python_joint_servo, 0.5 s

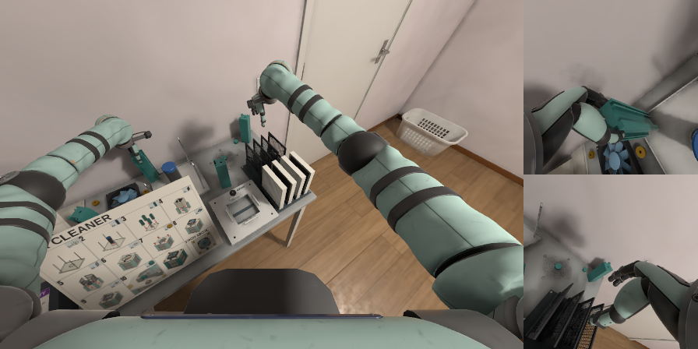R joints 75 11 -39 47 64 -78 39, 647 12 304, 0 -1 -100, 92 40 0, 64, tips 13 1 104, 18 77 106, 4 78 105. L joints 53 53 -53 46 72 -71 70, 579 503 157, -16 -5 -99, -73 -67 15, 34, tips 10 -18 104, 18 -64 105, 4 -66 105. Torso joints 385. Base. Head 0 52. Camera 79 3 705, 61 0 -79, 0 -100 0
right.servo_j([1.308, 0.186, -0.680, 0.821, 1.121, -1.362, 0.689])
right.gripper.move(0.064)
right.move_thumb(0.013, 0.001, 0.104)
right.move_index(0.018, 0.077, 0.106)
right.move_middle(0.004, 0.078, 0.105)
left.servo_j([0.929, 0.921, -0.929, 0.810, 1.259, -1.244, 1.229])
left.gripper.move(0.034)
left.move_thumb(0.010, -0.018, 0.104)
left.move_index(0.018, -0.064, 0.105)
left.move_middle(0.004, -0.066, 0.105)
torso.move(0.385)
base.move(0.000, 0.000, 0.000)
head.move(-0.001, 0.899)

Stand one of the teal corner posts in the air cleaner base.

right.servo_j([1.309, 0.185, -0.680, 0.819, 1.120, -1.362, 0.689])
right.move_thumb(0.013, 0.001, 0.105)
right.move_index(0.018, 0.078, 0.106)
left.servo_j([0.921, 0.892, -0.938, 0.764, 1.223, -1.194, 1.213])
left.gripper.move(0.019)
left.move_thumb(0.012, -0.037, 0.099)
left.move_index(0.017, -0.053, 0.103)
left.move_middle(0.004, -0.055, 0.102)
head.move(-0.001, 0.897)
